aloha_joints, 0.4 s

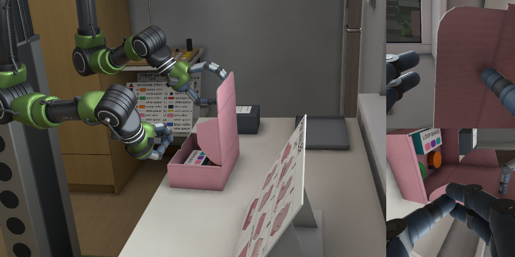R joints 17 -17 117 27 -97 -92, 387 -132 916, 23 89 -40, 3 40 91, 0, tips 0 -4 144, 12 4 147, -12 5 146. L joints -35 -14 125 -16 -83 28, 503 43 1004, 95 -8 -30, -30 3 -96, 62, tips 0 40 146, 12 -39 147, -12 -39 147. Torso joints 679. Base. Camera 734 -1224 1390, -22 90 -36, 97 21 -8
[-0.614, -0.236, 2.181, -0.282, -1.443, 0.495, 0.49, 0.000, 0.040, 0.146, 0.012, -0.039, 0.147, -0.012, -0.039, 0.147, 0.303, -0.299, 2.035, 0.469, -1.693, -1.600, 0.00, 0.000, -0.004, 0.144, 0.012, 0.004, 0.147, -0.012, 0.005, 0.146, 0.679, 0.000, 0.000, 0.000]

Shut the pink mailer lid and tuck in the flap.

[-0.616, -0.230, 2.168, -0.294, -1.431, 0.507, 0.50, 0.000, 0.041, 0.146, 0.012, -0.039, 0.147, -0.012, -0.039, 0.147, 0.303, -0.299, 2.035, 0.469, -1.693, -1.601, 0.00, 0.000, -0.002, 0.144, 0.012, 0.001, 0.145, -0.012, 0.004, 0.146, 0.679, 0.000, 0.000, 0.000]
